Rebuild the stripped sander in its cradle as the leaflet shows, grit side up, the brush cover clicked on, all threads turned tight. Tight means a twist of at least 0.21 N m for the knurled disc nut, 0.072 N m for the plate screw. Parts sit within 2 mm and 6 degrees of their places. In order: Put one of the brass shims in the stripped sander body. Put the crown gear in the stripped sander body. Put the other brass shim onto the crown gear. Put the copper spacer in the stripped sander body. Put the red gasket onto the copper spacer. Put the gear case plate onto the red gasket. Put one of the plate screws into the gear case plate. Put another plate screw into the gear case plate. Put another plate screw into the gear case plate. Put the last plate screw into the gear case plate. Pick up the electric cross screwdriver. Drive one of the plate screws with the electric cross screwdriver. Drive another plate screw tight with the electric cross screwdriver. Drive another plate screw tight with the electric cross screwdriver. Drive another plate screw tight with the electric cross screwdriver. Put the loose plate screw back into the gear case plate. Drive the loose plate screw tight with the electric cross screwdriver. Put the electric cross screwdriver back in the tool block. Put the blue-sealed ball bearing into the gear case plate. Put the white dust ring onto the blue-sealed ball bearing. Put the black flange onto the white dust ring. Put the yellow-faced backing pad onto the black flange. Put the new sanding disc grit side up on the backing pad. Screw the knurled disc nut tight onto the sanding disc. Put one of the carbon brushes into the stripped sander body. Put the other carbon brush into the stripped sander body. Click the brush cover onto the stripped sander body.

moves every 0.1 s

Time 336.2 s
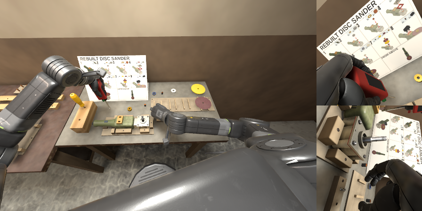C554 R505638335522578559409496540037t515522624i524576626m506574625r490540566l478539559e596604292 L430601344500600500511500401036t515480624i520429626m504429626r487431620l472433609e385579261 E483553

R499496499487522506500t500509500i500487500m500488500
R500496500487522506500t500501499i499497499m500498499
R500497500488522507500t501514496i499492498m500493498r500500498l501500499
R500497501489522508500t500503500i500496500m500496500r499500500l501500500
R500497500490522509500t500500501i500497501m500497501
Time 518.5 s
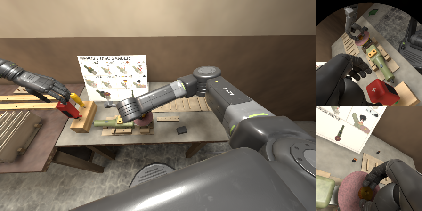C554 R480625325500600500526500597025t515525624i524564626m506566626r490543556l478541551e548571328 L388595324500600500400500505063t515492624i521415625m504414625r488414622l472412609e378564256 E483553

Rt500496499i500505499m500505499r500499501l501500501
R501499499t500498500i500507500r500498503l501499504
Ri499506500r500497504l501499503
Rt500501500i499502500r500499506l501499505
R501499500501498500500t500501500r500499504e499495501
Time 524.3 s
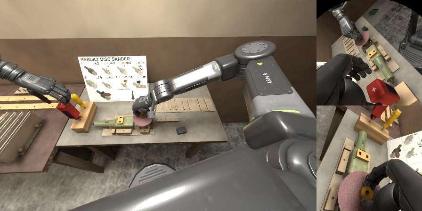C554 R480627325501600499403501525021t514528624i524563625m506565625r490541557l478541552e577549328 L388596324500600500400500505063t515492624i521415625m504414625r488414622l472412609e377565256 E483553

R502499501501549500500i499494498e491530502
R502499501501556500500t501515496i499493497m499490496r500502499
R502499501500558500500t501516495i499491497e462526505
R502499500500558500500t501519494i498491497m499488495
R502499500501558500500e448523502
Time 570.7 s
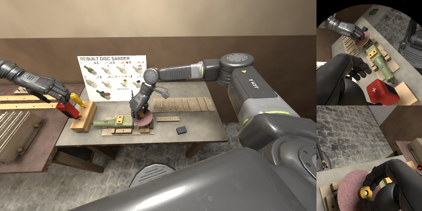C554 R479627325501600500420501440020t513528624i524564625m506563625r490541557l478541552e568559329 L388596324500600500400500505063t515492624i521415625m504414625r488414622l472412609e377565256 E483553

R501499499500546501500r499501499e525473497
R501499499500537501500
R501500500500531500500e504473500
R501500500500530500500t506516495i499492497m500493497r500502499e499472500
R501500499500529500500t507518495i498491498m500492497 Le500499500
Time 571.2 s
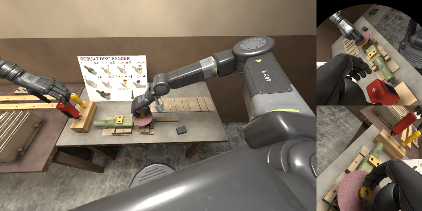C554 R479627325500600500401500489020t512528624i524563625m506563625r490542556l478542551e574547329 L388596324500600500400500505063t515492624i521415625m504414625r488414622l472412609e377565256 E483554

R501499498500529500500t507519494i498491497e502497499
R501500498500528500500t508519494 Le500504501
R501499499500528500500e506519499
R501500500500526501500
R501499500500523500500t511519495
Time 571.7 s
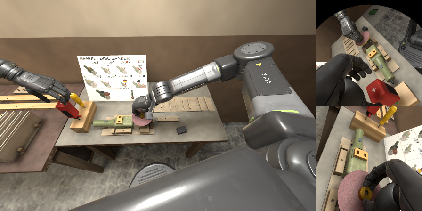C554 R480626325500600499406500535019t510528623i524563625m507564625r490543556l478542551e576550328 L388595324500600500400500505063t515492624i521415625m504414625r488414622l472412609e377565256 E483553

R501499499500499500500 L501499499
Rt513519494m499491496
hold
hold
hold
R500499499500507500500
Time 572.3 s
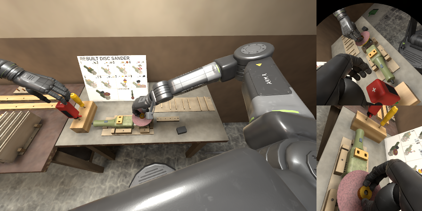C554 R480626325500600499405500530020t512528624i524563625m507563625r490543556l478542551e576550328 L388596324500600500400500505063t515492624i521415625m504414625r488414622l472412609e377565256 E483553

R500499499500513500500t512528490i497486496m499487495
R500499499500516500500t513532487i497484494m499486493
R500499499500517500500
R500499499500517500500m499486494e494509501
R500499499500516500500t514532486
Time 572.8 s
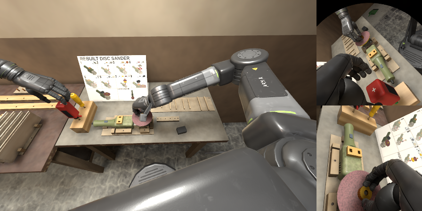C554 R480626325500600499414500551019t511528624i524563625m507563624r490543556l478542551e576555328 L388596324500600500400500505063t515492624i521415625m504414625r488414622l472412609e377565256 E483553

R500499499501513500500
R501499499500495500500t516532486
hold
hold
R500499499
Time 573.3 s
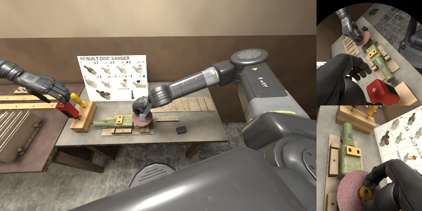C554 R480626325500600499414500550019t512529623i524563625m507563625r490543556l478542551e576555328 L388596324500600500400500505063t515492624i521415625m504414625r488414622l472412609e377565256 E483553

hold
Rt508517495i498491497m499492497
Rt500501500i500500501m500499500
Rt500499500i500501500m500501500
Rt501499500i500502500m500502500
Rt502499500i500502500m500502500
Rt502498500i500503500m500503500
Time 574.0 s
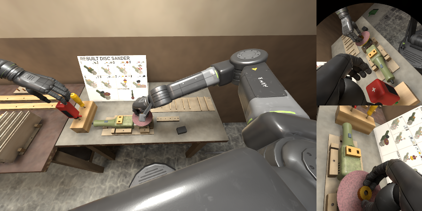C554 R480626325500600499414501551024t510526624i524565625m506565625r490543556l478542551e576555328 L388596324500600500400500505063t515492624i521415625m504414625r488414622l472412609e377565256 E483553

Rt503493500i500508500m500508500r500498504l500499503
Rt504493500i500506500r500499503
Rt503496500i500504500m500505500r500498507l501498506
Rt501500500r500499504l500500503
R501497499i500501500r500500504l500500503
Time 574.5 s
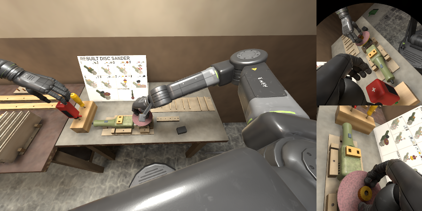C554 R480626325500600499414501551038t515519624i524572625m507573625r490541562l478540556e576555328 L388596324500600500400500505063t515492624i521415625m504414625r488414622l472412609e377565256 E483553

R501493499r500500502l500500502
R501490499r500500502
R501490500r500500502
R501492500r500500502l501500501
Rr500499501
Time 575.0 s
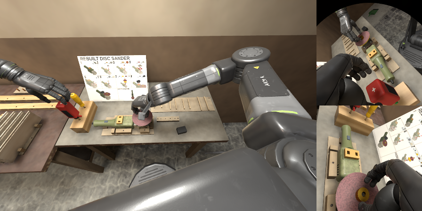C554 R480623325500600499414501551038t515520624i524573625m507573625r490541565l478540559e576553328 L388596324500600500400500505063t515492624i521415625m504414625r488414622l472412609e377565256 E483553

hold
Rl500499501
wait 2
Rt500497501i499505501m499496498
Rt500487502i497516502m499483487
Rt500476501i496525500m499475471
Rt500473499i494524498m500477459
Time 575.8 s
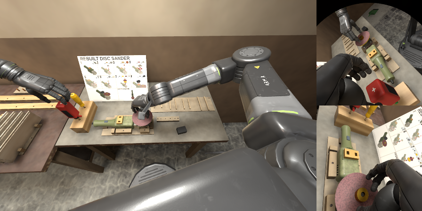C554 R480623325500600499414501551050t515507626i521590627m505555610r490540566l478539560e576553328 L388596324500600500400500505063t515492624i521415625m504414625r488414622l472412609e377565256 E483553

Rt501481497i494516497m501488469
Rm501499483
Rt500497499m500500492
Rm500500495
hold
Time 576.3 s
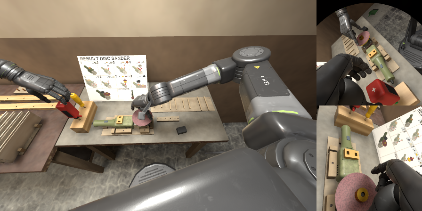C554 R480623325500600499414501551071t515488623i515605624m506544575r490540566l478539560e576553328 L388596324500600500400500505063t515492624i521415625m504414625r488414622l472412609e377565256 E483553

hold
hold
R503492503501498500500t500507501i500493501
R506487509502495499500t500513501i500487501
R511491520504490499500t500515501i500484501
R515501528505486498500t500513500i500486500
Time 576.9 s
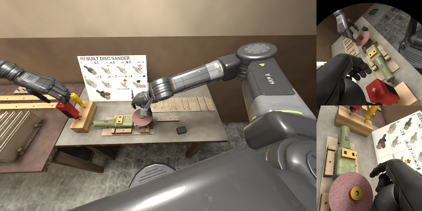C554 R481620328501600502411500546052t515500624i516592625m506544574r490540566l478539560e578550327 L388596324500600500400500505063t515492624i521415625m504414625r488414622l472412609e377565256 E483553

R518508533506484498500t500513500i500486500
R518510534507483498500t500514500i500487500e507486497
R518511533507482498500t500513500i500487500e505487498 Le500499501
R517510533507482498500t500510500i500488500
R518510534507483499500t500509500i500496500
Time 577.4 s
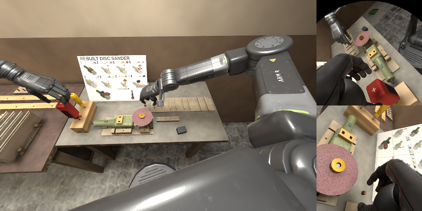C554 R489625345503599512402500519022t515520624i516571625m506544574r490540566l478539560e582544326 L388596324500600500400500505063t515492624i521415625m504414625r488414622l472412609e377564256 E483553

R518510534507483499500t500508500i500496500
R519510535508483500500t500502499i500495499l500500499
R518510534508482500500t501511497i502483496m500500498r500500498l501501498
R518511534508482501500t500499500i499500500m500499500r500500501l501500500
R518511533507482501500t500509498i500495498m500500499r500500499l500500499
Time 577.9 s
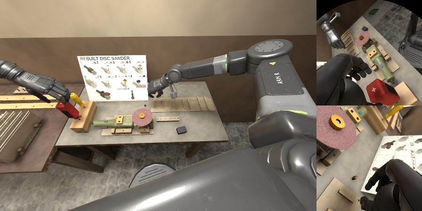C554 R497630362498597524400500492006t516530623i517559623m506543573r490540565l479539559e585549325 L388596324500600500400500505063t515492624i521415625m504414625r488414622l472412609e377564256 E483553

R519510533507482501500t499496501i498507502m500500501r500500501l500500501
R519510534508482502500t500503500i500498500
R519510535508482502500t501509498i501491498m500500497r500501498l500500498
R519510535508482502500t500497501i500503501m500500501r500500501l500500501
R518510534507482503500m500500501r500500501l500500501
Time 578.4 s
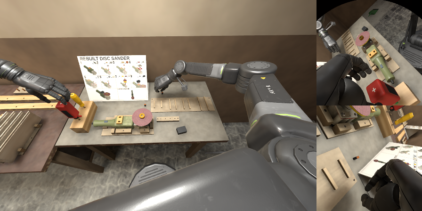C554 R505635379487594533407500464000t516535622i516557623m506543572r490540565l479539558e585564323 L388595324500600500400500505063t515492624i521415625m504414625r488414622l472412609e377564256 E483553

R517513532507483503500t499492502i499509502
R513517522505488502500
R507518512503493501500
R503512504
R501505501
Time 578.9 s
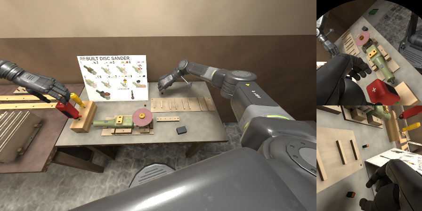C554 R510642388478591535415499448013t515527624i515566625m506543574r490540566l478539560e576572324 L388596323500600500400500505063t515492624i521415625m504414625r488414622l472412609e377564255 E483553

hold
hold
hold
R500512502501497500500e485505503
R499524505501494500500
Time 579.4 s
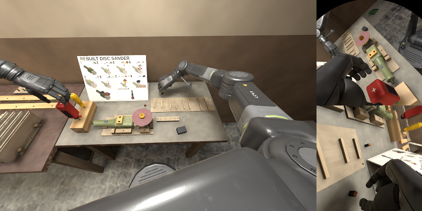C554 R510645389477591536416500446013t515527624i515566625m506543574r490540566l478539560e575573324 L388595324500600500400500505063t515492624i521415625m504414625r488414622l472412609e377564256 E483553

R499528504501494500500
R499520501
R501510498
hold
hold
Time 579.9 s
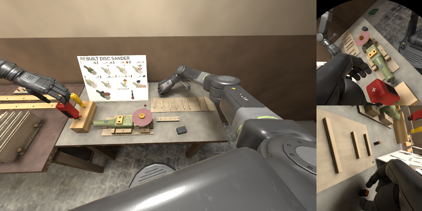C554 R510653390476590535418500443013t515527624i515566625m506543574r490540566l478539560e566578324 L388596323500600500400500505063t515492624i521415625m504414625r488414622l472412609e377564256 E483553

hold
hold
Rt500506500i500495500
hold
Rt500506500i500495500
Rt500505500i500495500
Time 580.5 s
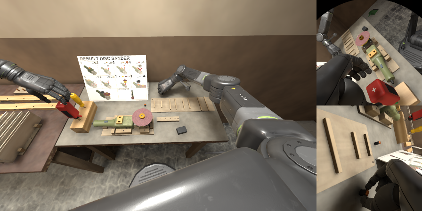C554 R510653390476590535418500443004t515533625i516561626m506543574r490540566l478539560e566578324 L388596323500600500400500505063t515492624i521415625m504414625r488414622l472412609e377564256 E483553

Rt500505500i500495500
Rt500505500i501494500
Rt501503499i501496499
Rt501504498i501495498m500500498r500500498l501500498
Rm500500497r500500497
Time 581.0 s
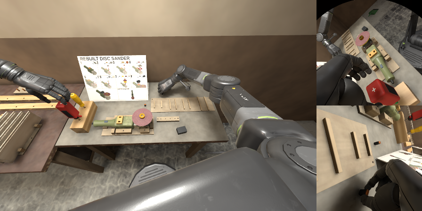C554 R510653390476590535418500443001t515535625i516558626m506544573r490540565l479539559e567578324 L388596323500600500400500505063t515492624i521415625m504414625r488414622l472412609e377564256 E483553

Rm500500497r500500497l501500497
Rm500500497r500500497
hold
Ri500497499m500500498r500501498l500501498
R500498499
R500495500
